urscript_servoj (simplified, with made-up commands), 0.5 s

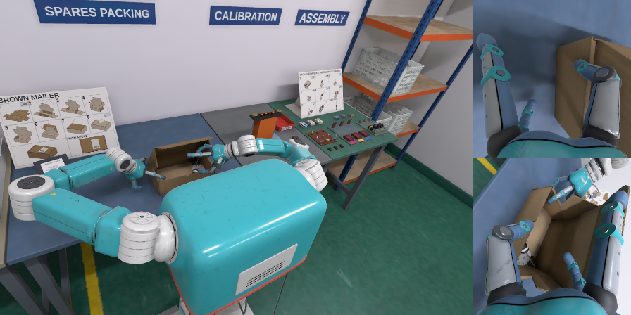R joints 53 48 -46 141 -137 67 -85, 400 -48 949, 52 66 -55, 83 -23 51, 68, tips 0 -45 123, 93 0 112, 0 36 123, -96 0 109. L joints 75 61 -79 106 -103 44 26, 523 153 832, 34 -44 -83, 66 -52 54, 87, tips 0 50 123, 92 0 112, 0 -50 123, -99 0 106. Torso joints 360. Base. Camera -344 338 1663, 62 -47 -63, -51 -85 14
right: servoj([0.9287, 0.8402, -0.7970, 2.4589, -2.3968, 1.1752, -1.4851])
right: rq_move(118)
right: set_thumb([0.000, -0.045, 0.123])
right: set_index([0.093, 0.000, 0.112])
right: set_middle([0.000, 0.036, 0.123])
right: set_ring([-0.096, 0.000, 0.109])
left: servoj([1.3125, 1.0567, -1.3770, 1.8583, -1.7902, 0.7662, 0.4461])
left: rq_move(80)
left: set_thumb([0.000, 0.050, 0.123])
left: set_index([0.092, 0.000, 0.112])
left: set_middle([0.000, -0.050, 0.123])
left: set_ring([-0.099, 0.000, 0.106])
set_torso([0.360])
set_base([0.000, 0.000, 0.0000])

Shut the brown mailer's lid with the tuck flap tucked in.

right: servoj([0.9799, 0.5995, -0.8745, 2.2731, -2.6270, 1.3693, -1.2700])
right: rq_move(200)
right: set_thumb([0.000, -0.024, 0.123])
right: set_index([0.096, 0.000, 0.108])
right: set_middle([0.000, 0.013, 0.124])
left: servoj([1.3118, 1.0536, -1.3810, 1.8617, -1.8087, 0.7662, 0.4515])
left: rq_move(77)
left: set_thumb([0.000, 0.051, 0.123])
left: set_index([0.096, 0.000, 0.109])
left: set_ring([-0.098, 0.000, 0.107])
set_base([0.000, 0.000, 0.0003])
